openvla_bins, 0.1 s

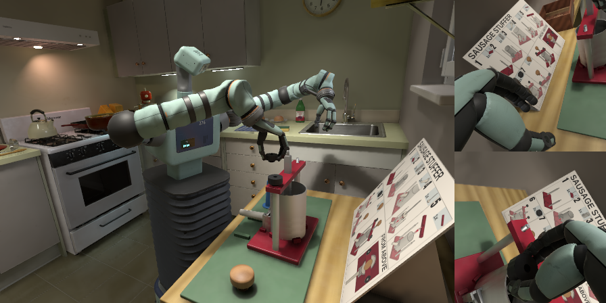R 128 14 699, 5 96 28, 100 -3 -7, 27, tips 13 18 104, 18 58 105, 4 57 105. L 352 -93 920, -27 95 18, -27 -25 93, 39, tips 13 -13 104, 18 -65 106, 4 -65 105. Base. Camera 448, -6 -96 -28

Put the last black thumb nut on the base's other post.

138 123 130 127 111 124 38 128 128 128 128 128 128 128 128 128 128 128 128 128 128 128 126 128 128 128 128 128 128 128 128 128 128 128 128
